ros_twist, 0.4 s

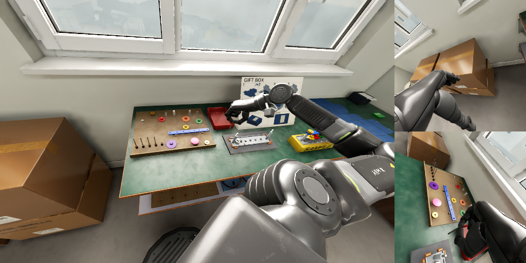R 289 -522 161, 9 2 -100, 95 30 9, 0, tips 18 38 106, 19 52 108, 7 45 63, -10 42 56, -22 42 51. L 450 241 248, 0 0 -100, -100 0 0, 96, tips 15 12 123, 21 -106 124, 4 -106 125, -13 -107 122, -28 -104 102. Base. Head -46 41. Camera 119 -61 561, 43 -54 -73, -71 -70 10

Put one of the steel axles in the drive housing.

right_twist: {linear: {x: -0.124, y: -0.150, z: -0.053}, angular: {x: 0.00, y: 0.00, z: 0.00}}
right_gripper: {position: 0.000}
right_thumb: {thumb_x: 0.000, thumb_y: 0.000, thumb_z: 0.000}
right_index: {index_x: 0.000, index_y: 0.000, index_z: 0.000}
right_middle: {middle_x: 0.000, middle_y: 0.000, middle_z: 0.000}
right_ring: {ring_x: 0.000, ring_y: 0.000, ring_z: 0.000}
right_little: {little_x: 0.000, little_y: 0.000, little_z: 0.000}
left_twist: {linear: {x: 0.000, y: 0.000, z: 0.000}, angular: {x: 0.00, y: 0.00, z: 0.00}}
left_gripper: {position: 0.096}
left_thumb: {thumb_x: 0.000, thumb_y: 0.000, thumb_z: 0.000}
left_index: {index_x: 0.000, index_y: 0.000, index_z: 0.000}
left_middle: {middle_x: 0.000, middle_y: 0.000, middle_z: 0.000}
left_ring: {ring_x: 0.000, ring_y: 0.000, ring_z: 0.000}
left_little: {little_x: 0.000, little_y: 0.000, little_z: 0.000}
cmd_vel: {linear: {x: 0.000, y: 0.000}, angular: {z: 0.000}}
head: {pan: 0.00, tilt: 0.00}
